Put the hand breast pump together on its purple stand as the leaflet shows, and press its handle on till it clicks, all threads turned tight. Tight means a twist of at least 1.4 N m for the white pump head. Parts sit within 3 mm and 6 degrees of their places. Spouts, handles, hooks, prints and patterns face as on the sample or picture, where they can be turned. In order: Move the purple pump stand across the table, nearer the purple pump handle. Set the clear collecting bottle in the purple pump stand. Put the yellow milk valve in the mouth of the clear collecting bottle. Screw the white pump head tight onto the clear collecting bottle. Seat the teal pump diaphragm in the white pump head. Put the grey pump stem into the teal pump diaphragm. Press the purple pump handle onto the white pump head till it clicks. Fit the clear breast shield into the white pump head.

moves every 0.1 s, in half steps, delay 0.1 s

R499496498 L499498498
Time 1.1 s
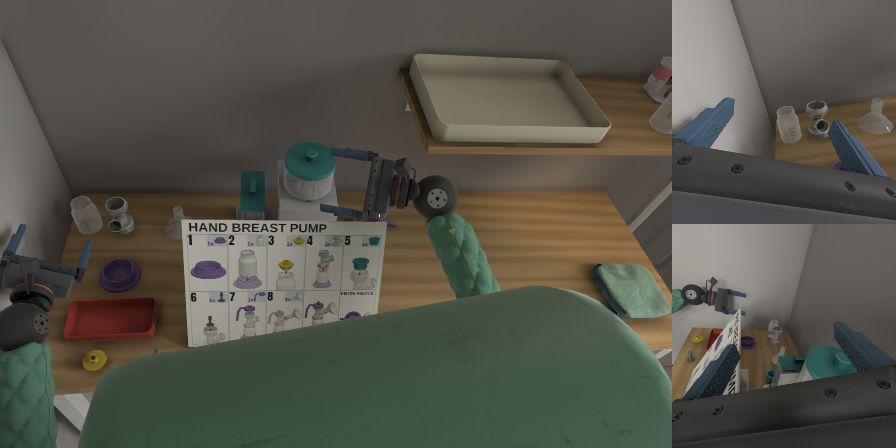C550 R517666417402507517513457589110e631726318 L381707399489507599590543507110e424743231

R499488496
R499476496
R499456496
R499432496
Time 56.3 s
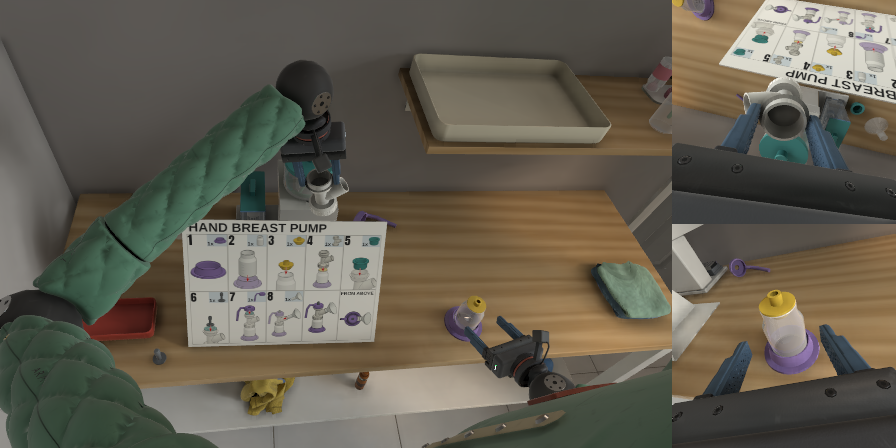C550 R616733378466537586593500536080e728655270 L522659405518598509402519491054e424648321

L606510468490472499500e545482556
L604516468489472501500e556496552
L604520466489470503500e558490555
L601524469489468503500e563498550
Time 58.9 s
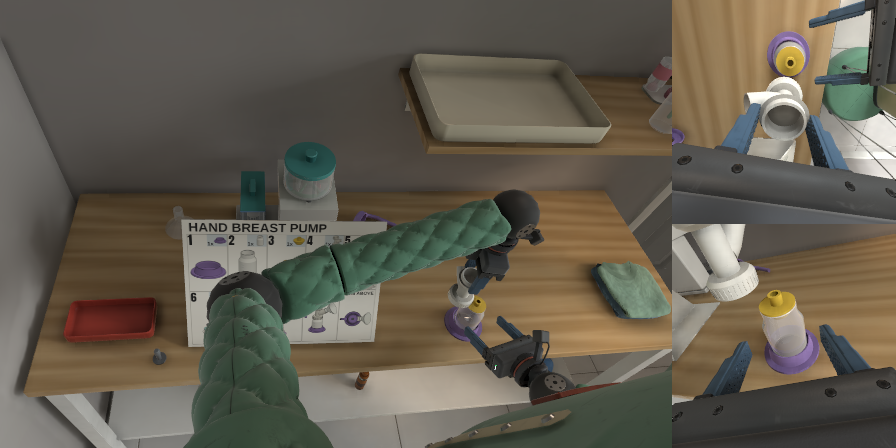C550 R616733378466537586593500536080e728655270 L600704388499600500494500400054e485666340

hold
hold
hold
R496502507
R491510518
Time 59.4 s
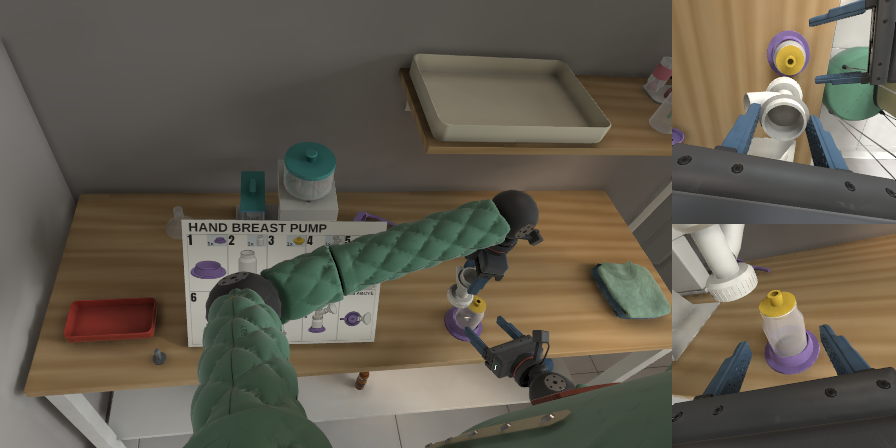C550 R616733379466537586593500536080e728655270 L600704388499600500494500400054e485666340

R485520533
R482524545
R482524545
R484518537
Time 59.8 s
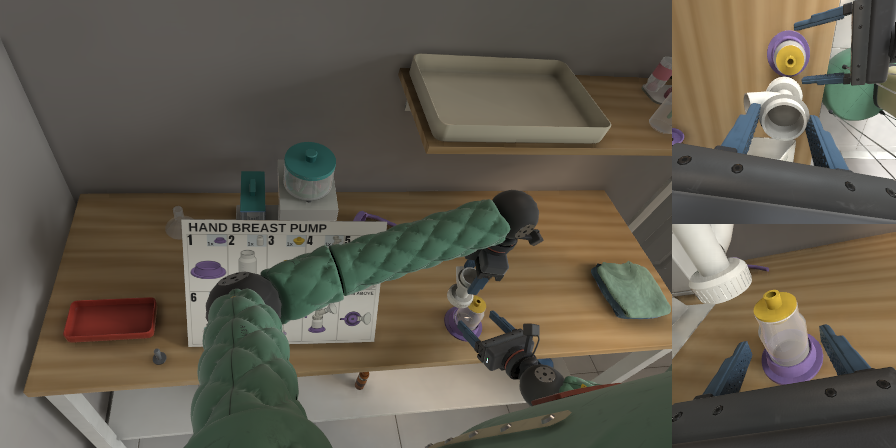C550 R613738387466537586593500536080e723662276 L600704388499600500494500400054e485666340

R490510522
R493504511
R495500503
R498498499
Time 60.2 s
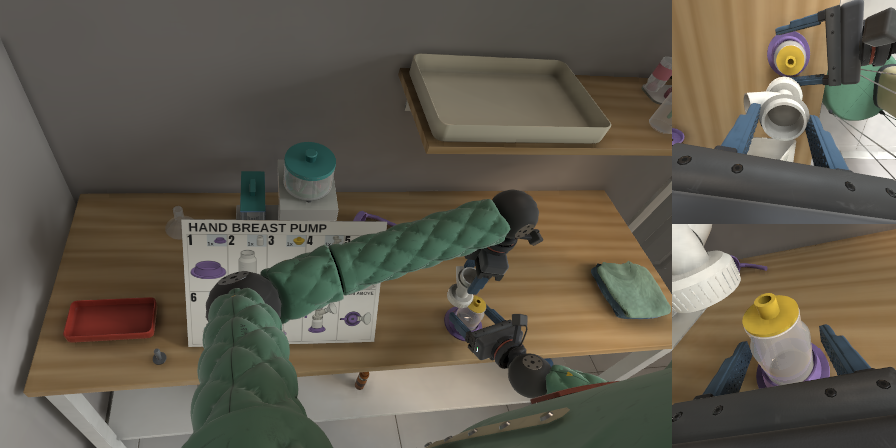C550 R611741391466537586593500536080e721665278 L600704388499600500494500400054e485666340

hold
R499498498501498498460
R499498498501498498460
R499496498500500500460
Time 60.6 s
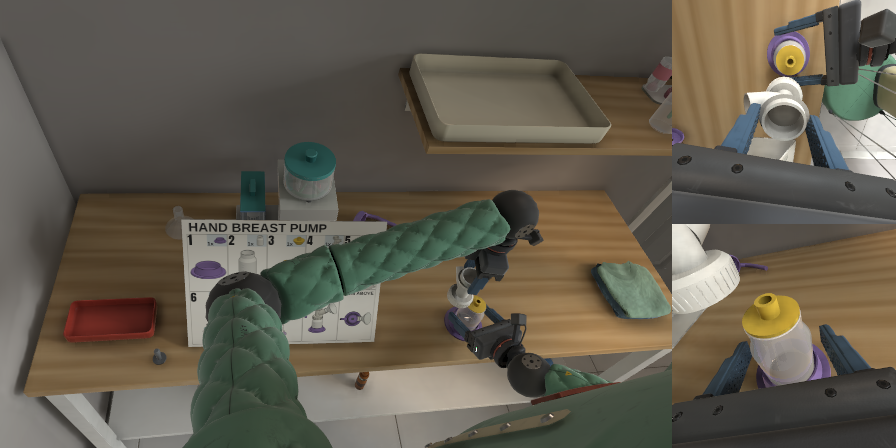C550 R611741392466537586593499537079e721665279 L600704388499600500494500400054e485666340

R499496498500500500460
R499496498500500500490
R501498498500500500490
R501498498500500500490
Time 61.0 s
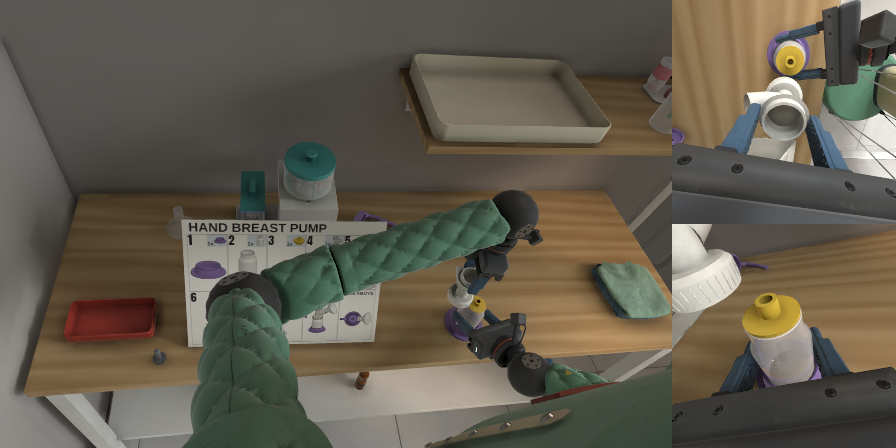C550 R611741392466538586593500537056e722665279 L600704388499600500494500400054e485666340

hold
R499496498
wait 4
L511496497
L526498495
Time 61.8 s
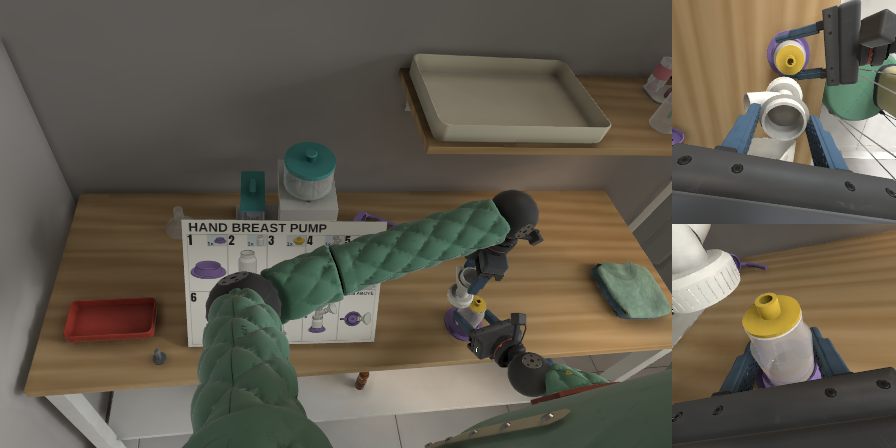C550 R611741392466538586593500537056e722664279 L601704388499600500494499400054e486666340

L545502494502500501500
L555506494
L547512496e547496509
L528520495
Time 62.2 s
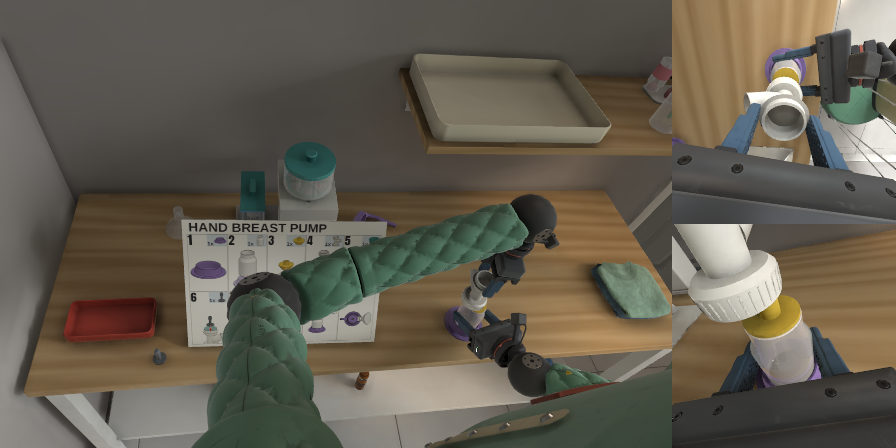C550 R611741392466538586593500537056e722664279 L611706388499600500494500400054e495666341

L511524497
L501522496
L499516498
L499510498
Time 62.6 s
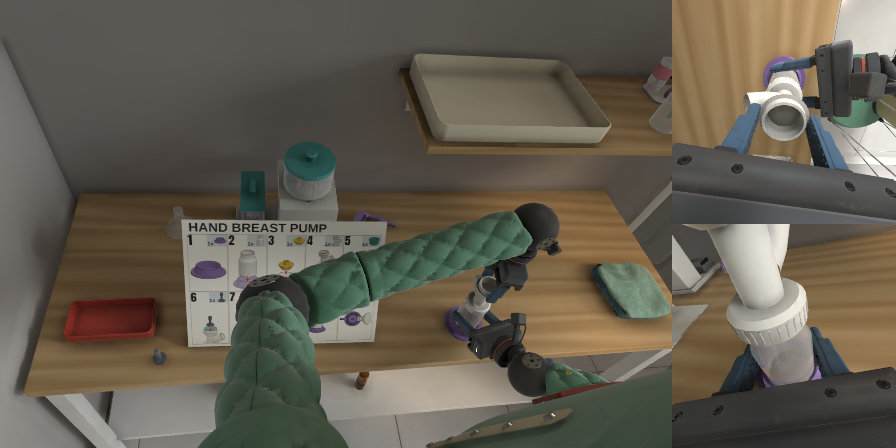C550 R611741392466538586593500537056e722664279 L612711388499600500494500400054e496667340

hold
hold
hold
hold
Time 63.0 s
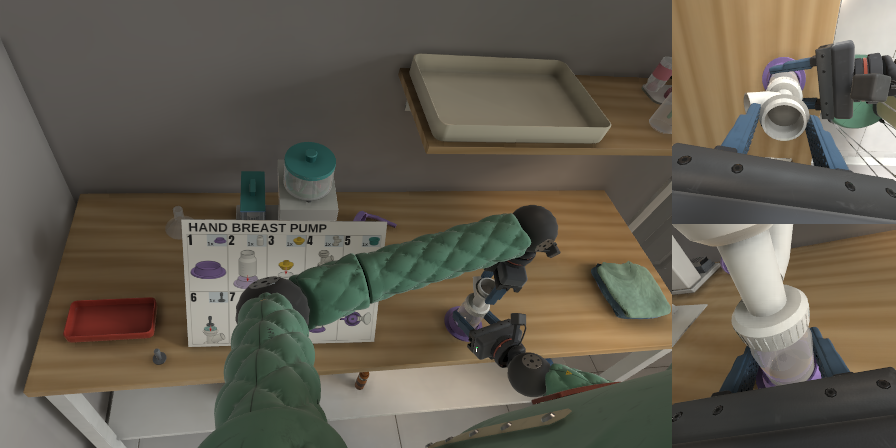C550 R611741392466538586593499537056e721664279 L612711388499600500494500400054e496668340

L499498498500542500500
L499498498500584500500e489450541
L499498498500602500500
L499500498500602500500e490440545
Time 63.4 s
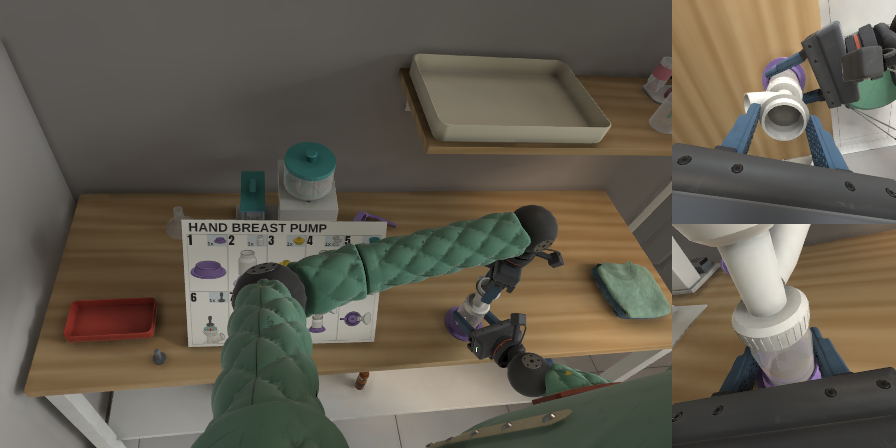C550 R611741392466538586593500537056e721665279 L612711388500600500441500419054e494660346

L499500496500602500500
L499498496500604500500
L499498496500602500500e501446535
L499500498500606500500
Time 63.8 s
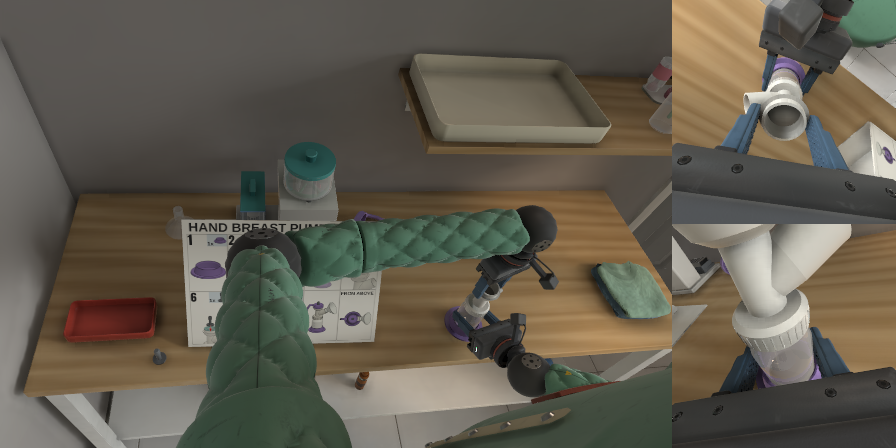C550 R611741392466537586593499537056e721665278 L612712388500600500404500471054e491649353

L499500498499604502500
L499498496499604502500e508448531
L497498495500602500500
L497498497500604500500
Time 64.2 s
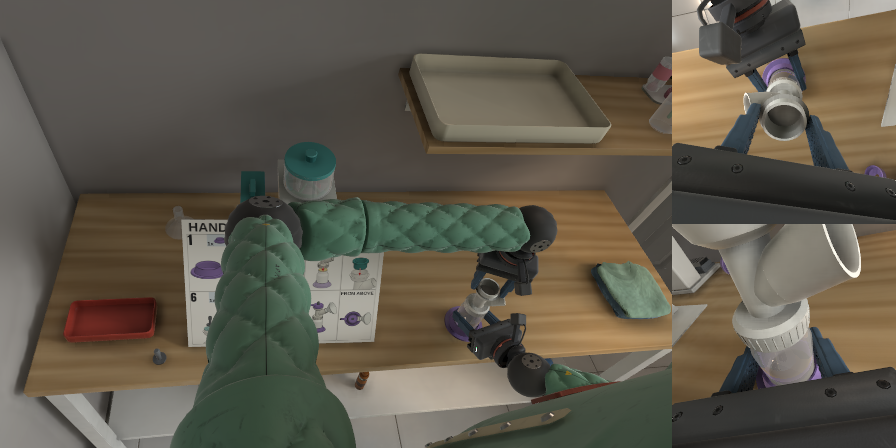C550 R611741392466538586593499537056e722665279 L612712388500600500414500552054e490638359

R499496498499500502500 L499500498499604502500e515452523
L499500498499604502500
L499498496500602500500
L497498495500604500500e514460518
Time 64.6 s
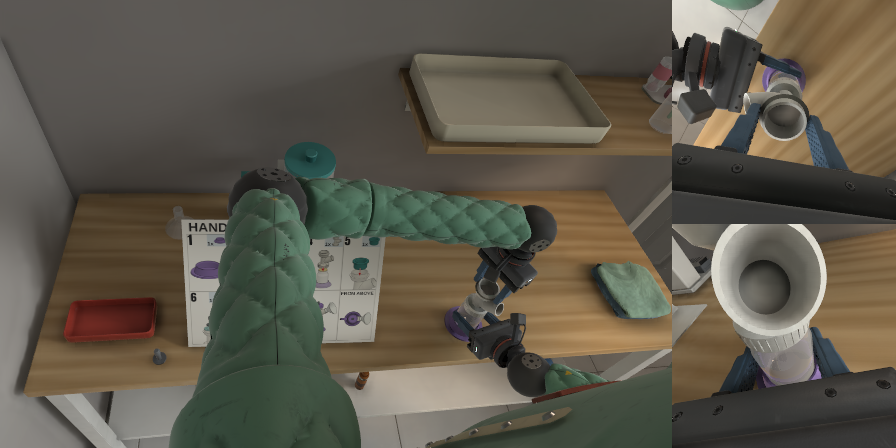C550 R611741391466538586593499537056e721664279 L612712388500600500473500596054e492629364

L497498497500604500500
L499498498499604502500
L499498498499602502500e521466514
L497498497499602502500
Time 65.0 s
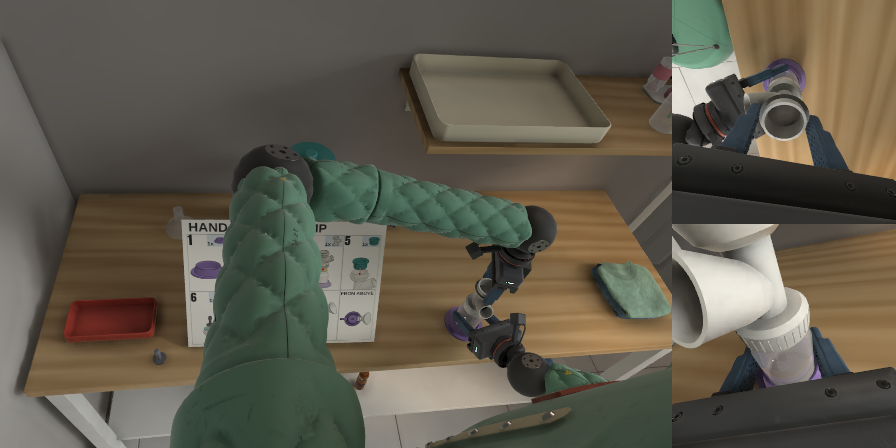C550 R611741392466538586593500537056e721664278 L612712388500600500545500589054e494620367

L497498497499602502500
L497498497498604501500e520470512
L499498498498606501500
L497500497499602502500
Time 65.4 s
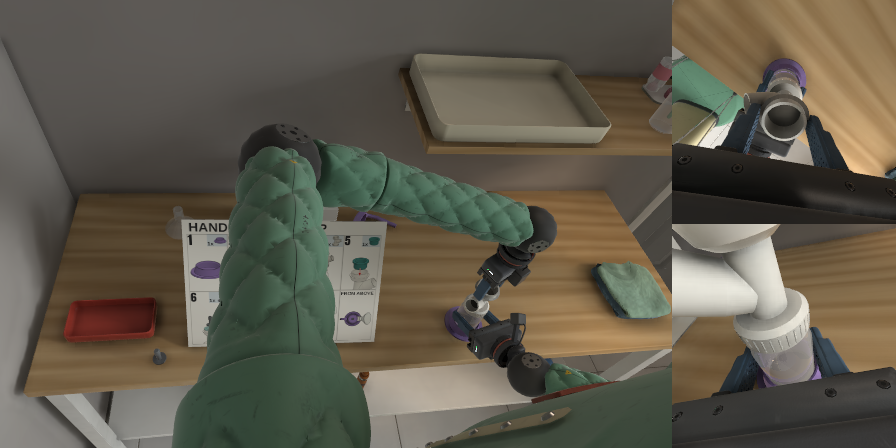C550 R611741391466538586593500537056e722665279 L612712388500600500590500543054e495613369

L497500497499604502500e521474508
L497500497499604502500
L497498497499606502500
L499498498499604502500e510500501
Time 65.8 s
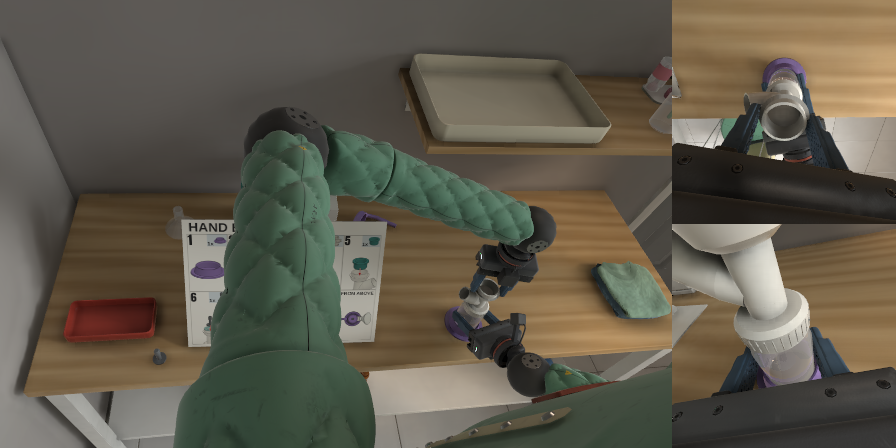C550 R611741392466538586593500537056e721665278 L612712388500600500593500462054e497608371

L499498498501606502500e509518496
L499500498501598502500
L497500497500562500500
L497498497499526502516
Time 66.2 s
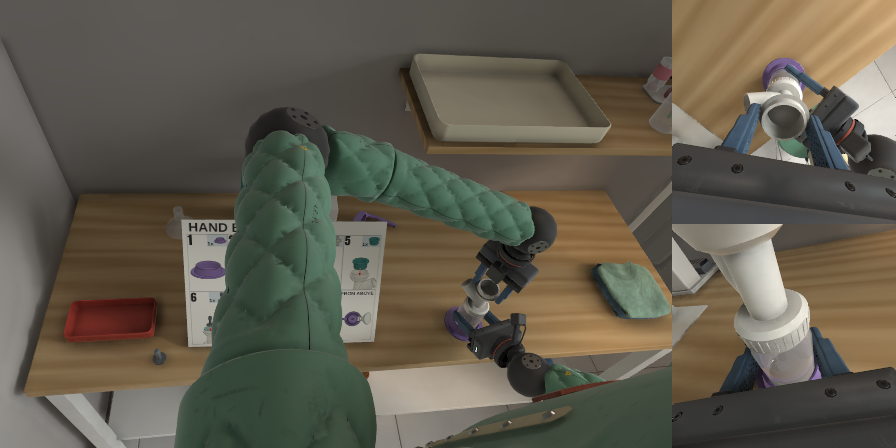C550 R611741392466538586593500537056e721665278 L612712388500600500560500420054e497608371

L499498498
hold
hold
L499496498502492501500
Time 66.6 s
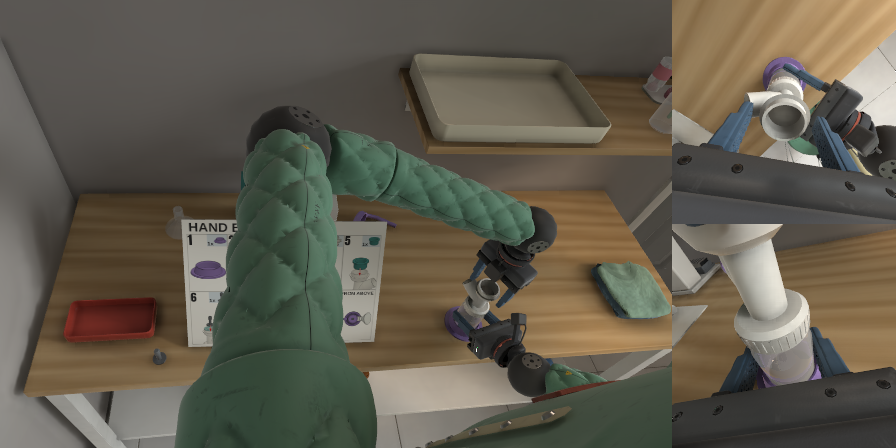C550 R611741392466538586593500537056e721664278 L612712388499600500558501418070e498608371

L499498498502458499500
L499498498501422498500e500528494
L499498498500402500500
L499494498500398500500
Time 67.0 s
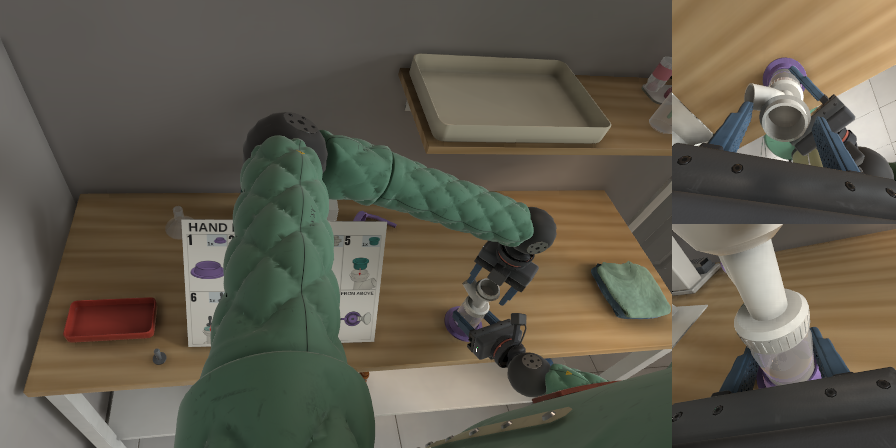C550 R611741392466538586593500537056e721664278 L612712388499600500588501453070e496612370

L499496496502396501500
L499498498502398501500e501534490
L499498498502396501500
L499498498500398500500
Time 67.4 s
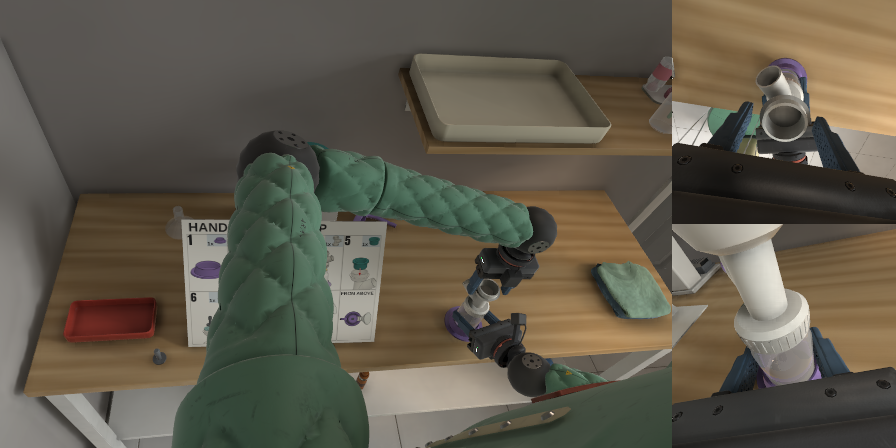C550 R611741392466538586593500537056e721664278 L612712388499600500597501525070e494619368

L499496496500396500500e499538487
L499498498502398501500
L501496498502398501500
L499498496502398501500
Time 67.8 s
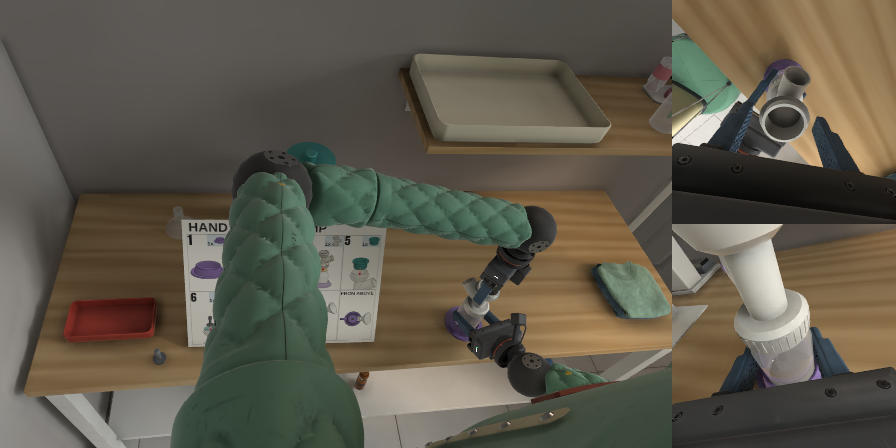C550 R611741392466538586593500537056e722665278 L612712388499600499554501584070e492627365

L499496498502396501500e501542482
L499498498502396499500
L501498498501398498500
L499498498500398500500e506546479
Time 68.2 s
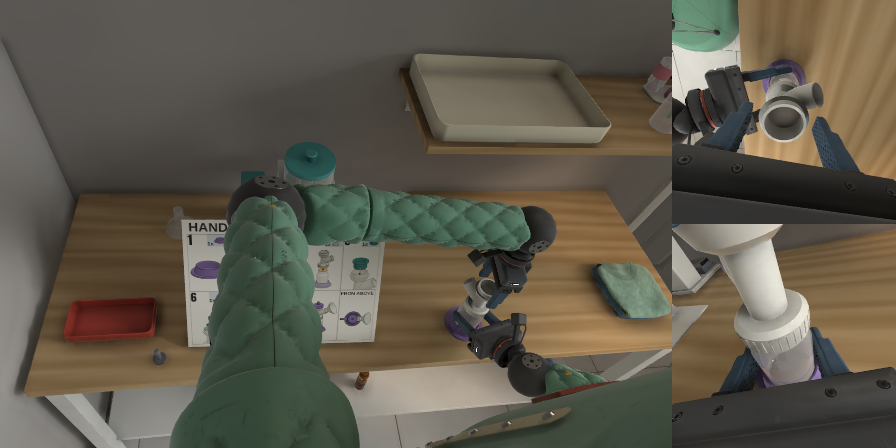C550 R611741392466538586593500537056e721664278 L612712388500600500481500598070e491636360

L499498498500400500500
L499498498502398501500
L499498498502396501500
L499496498502398501500e512548472
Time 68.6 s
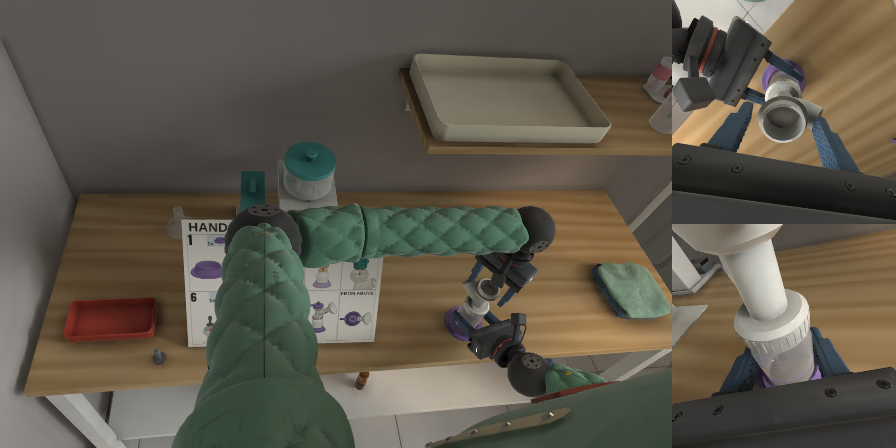C550 R611741392466538586593500537056e721665278 L612712388500600500420500560070e491647355

L499498496502398501500
L501498496502398501500
L501498498501398498500e518552465
L499496498501398498500
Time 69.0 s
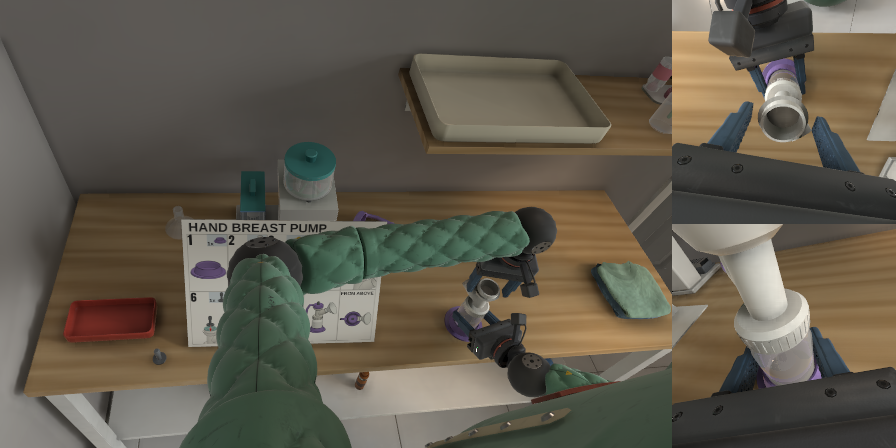C550 R611741391466538586593500537056e721665278 L612713388500600500400500490070e493658347

L496496499502398501500
L499498498502398501500e529552460
L501498498502398501500
L499498498502406501500
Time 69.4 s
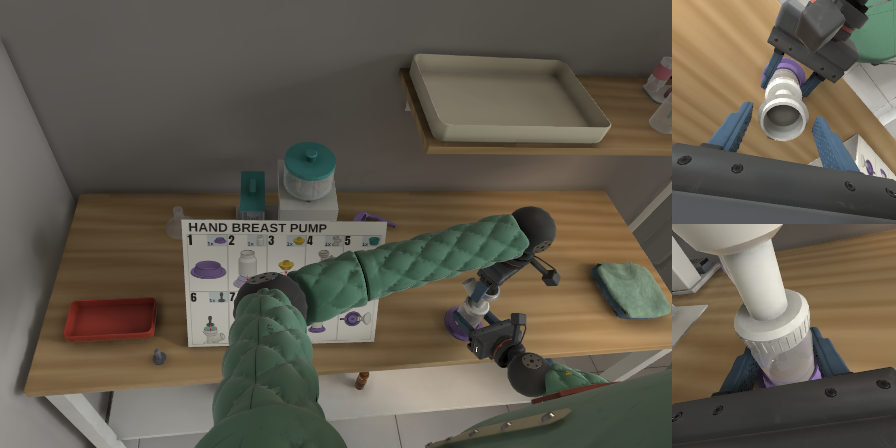C550 R611741391466538586593500537056e721665278 L612712388500600500434500425070e497669338

L499498496502440501500e523526475
hold
L498496499500496500500
L498498499500500500500
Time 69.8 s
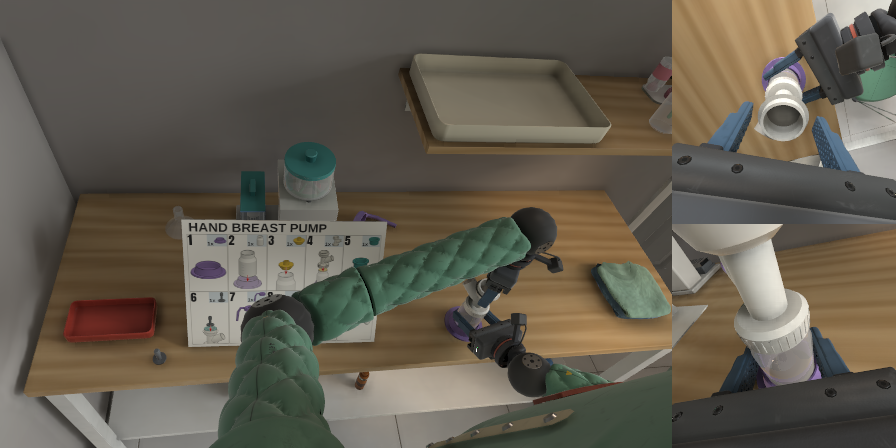C550 R611741391466538586593500537056e721664278 L612713388499600500456500410070e499673335

hold
L501496496500502500460
L499496496500500500460
L499496498500500500460
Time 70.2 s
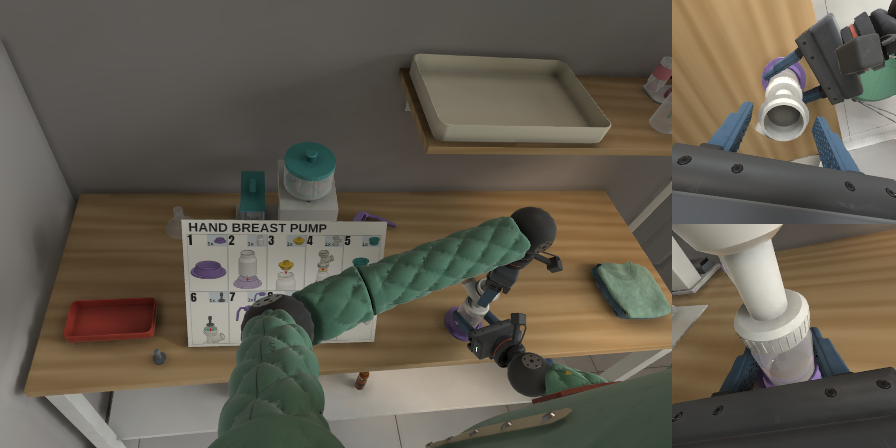C550 R611741391466538586593500537056e721664278 L612712388499600500456500410054e499673335

L499496498500500500490
L499496498500500500490
L499498498500500500490
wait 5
L499496498500542500500
L499496498500582500500e484454543
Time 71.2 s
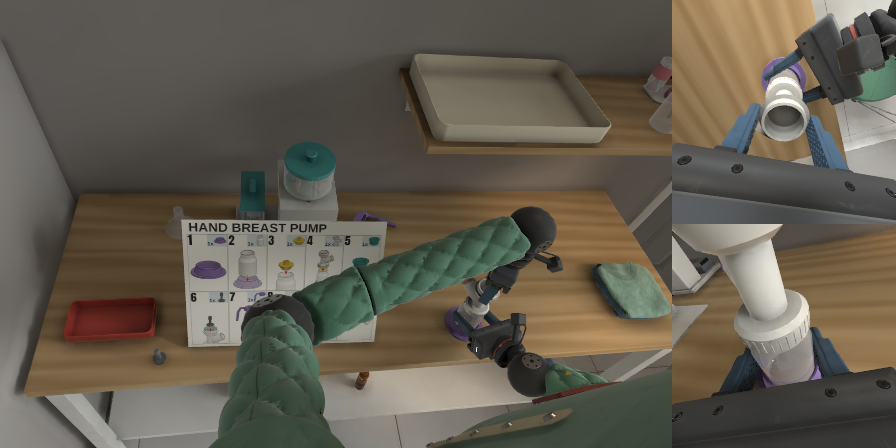C550 R611741391466538586593500537056e721665278 L612713388499600500454500411054e498671336

L499496498500600500500
L499498498500602500500
L499498496500604500500e487440548
L499496496500604500500
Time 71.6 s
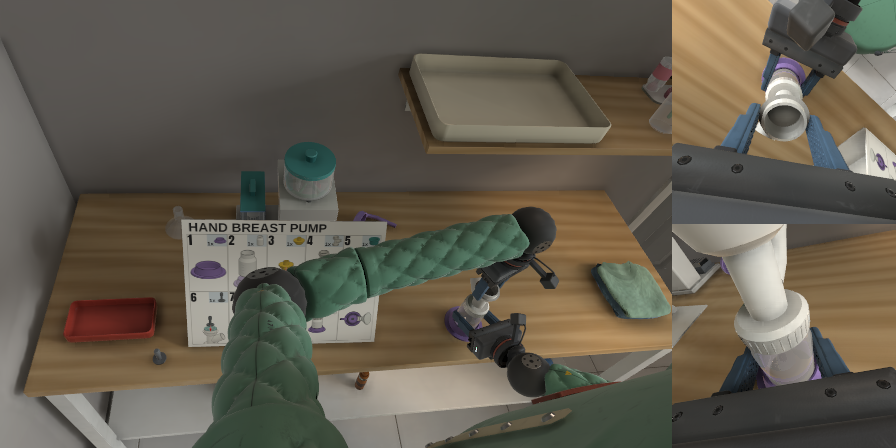C550 R611741392466538586593500537056e721665278 L612713388500600500407500464054e493660346

L499496498500602500500
L499496498500602500500
L499498498500602500500e501444535
L499498498500602500500
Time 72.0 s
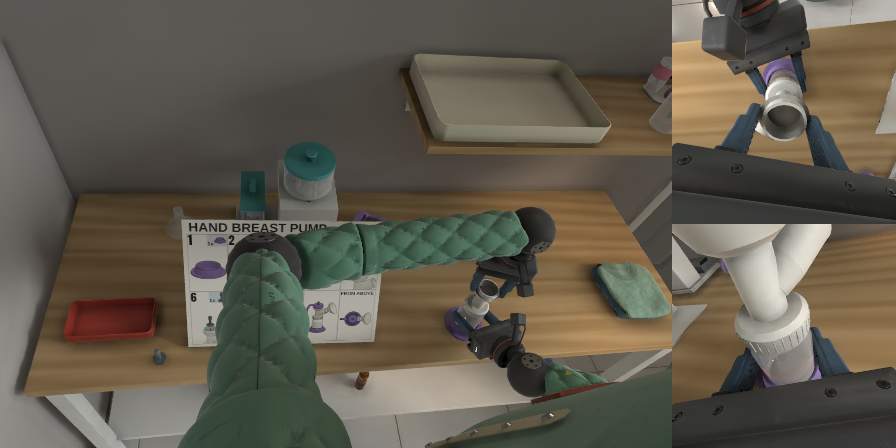C550 R611741391466538586593499537056e721665279 L612713388500600500411500545054e491649353

L499496498500602500500
L499496496500604500500
L499496496498602501500e511450528
L497498497498602501500
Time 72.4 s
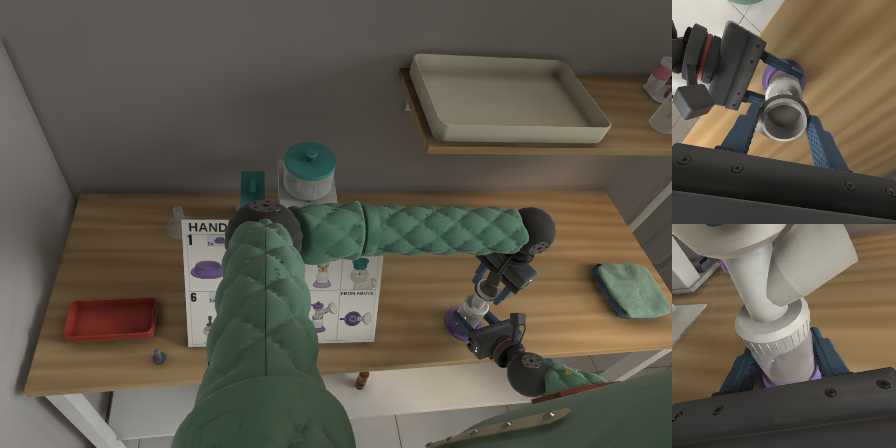C550 R611741391466538586593499537056e722664279 L612713388500600500456500590054e491638359

L497496497498602499500
L497496497498604499500e513456522
L497496497498602501500
L497496497499600502500
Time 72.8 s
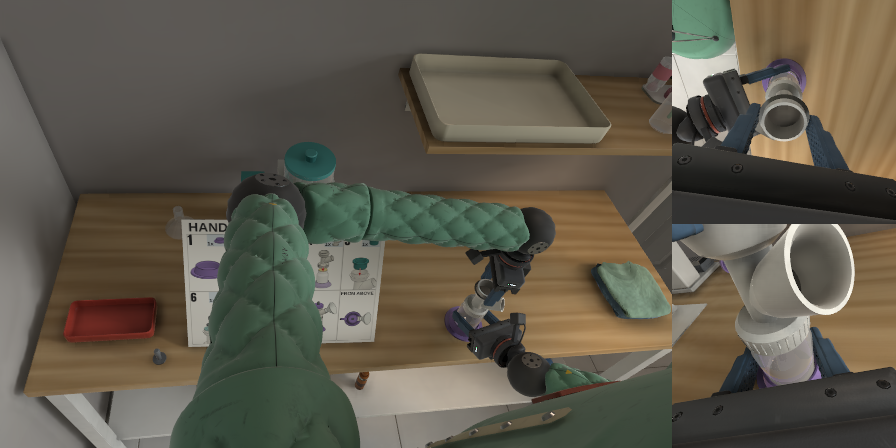C550 R611741391466539586593500537056e722664279 L612713388500600500538500593054e492628364

L497496497499578502500
L497496497499558502500
L497496497499538502500e514482508
L497498497499528502500
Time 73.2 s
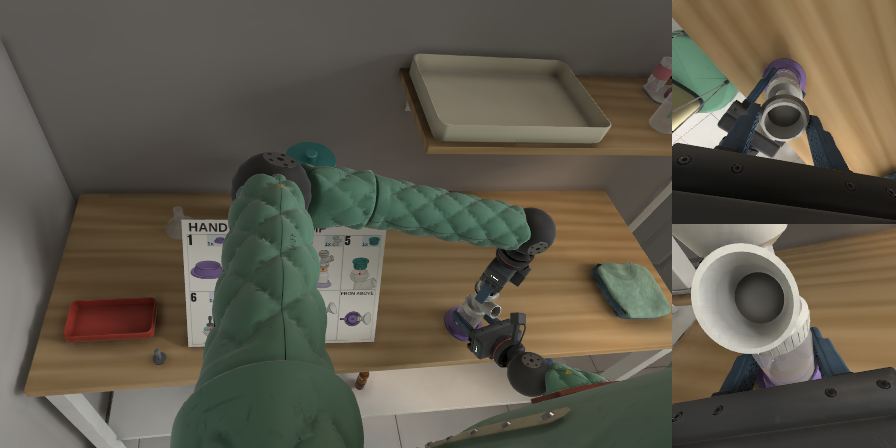C550 R611741392466538586593500537056e722664279 L612713388500600500573500569054e493623366

L496498499498520501500
L496498499498518501500
L497496497499518502500
L497496497499520502500
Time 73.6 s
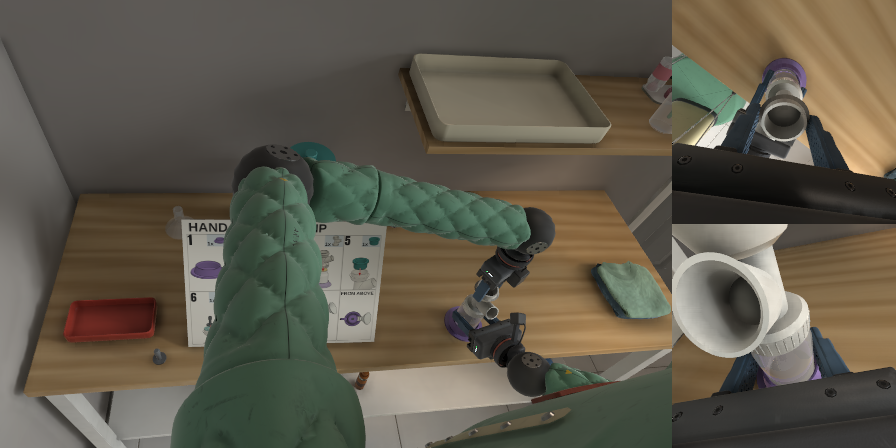C550 R611741392466538586593500537056e722664279 L612713388500600500582500557054e493622366

L497496497499520502500
L496496499499518502500
L496498499499518502500
L496498499499520502500
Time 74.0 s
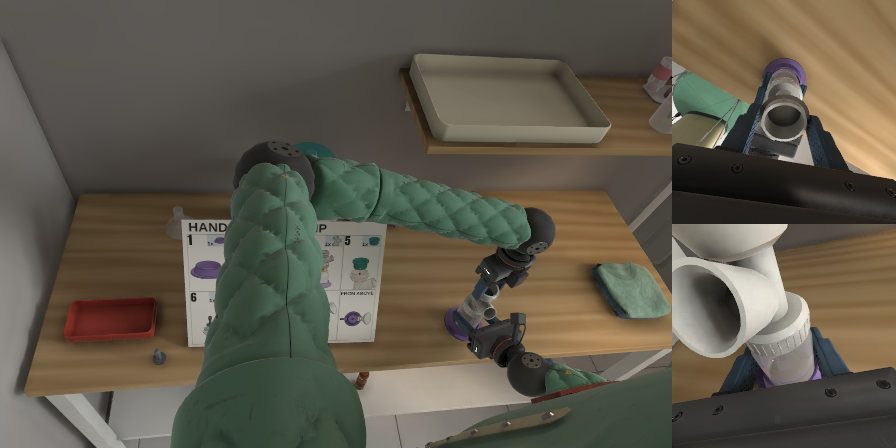C550 R611741392467538586593500536056e721665279 L612713388500600500589500545054e493621367

L497496497499522502500
L497496497499520502500
L497496497499518502500
L497498497499516502500
